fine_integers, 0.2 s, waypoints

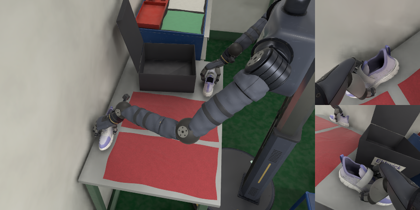R 317 -219 34, -7 30 -95, 97 24 0, 49, tips 16 14 124, 20 79 126, 3 77 126, -13 79 121, -28 89 109. L 653 340 33, 0 0 -100, -97 -26 0, 49, tips 15 -13 124, 21 -75 126, 4 -78 125, -13 -78 122, -28 -89 109. Base. Camera 105 925 1055, 29 -61 -74, -90 -43 0
31693,-21859,3436,-17781,-22676,-2834,4900,1585,1416,12431,2040,7895,12598,343,7736,12625,-1278,7897,12113,-2762,8877,10936,65298,33978,3258,-24900,19115,-8,4907,1496,-1263,12427,2148,-7509,12553,419,-7831,12522,-1252,-7767,12172,-2772,-8923,10921,0,0,0

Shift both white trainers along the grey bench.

31654,-21889,3418,-17780,-22668,-2816,3224,1458,3395,12120,2041,7739,12588,406,6174,12258,-1278,7497,12113,-2775,8991,10934,65290,33986,3307,-24900,19115,-15,3241,1696,-3563,12127,2048,-5909,12253,419,-7231,12423,-1252,-7367,12072,-2772,-8938,10950,-1,-1,-4
